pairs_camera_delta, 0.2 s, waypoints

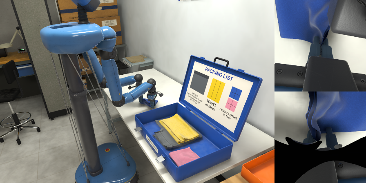R 139 123 1649, 11 86 50, 39 -50 77, 26. L 34 80 1687, 11 85 51, -39 51 -76, 6. Base. Camera 850, -7 -90 -43

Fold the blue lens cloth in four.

R: position x=+1 y=-1 z=+2 rotation rx=-0.1 ry=+0.0 rz=+0.1 grip=-10 | L: position x=+0 y=+0 z=+0 grip=-2 | base forward=+0 left=+0 turn_left=+0.0
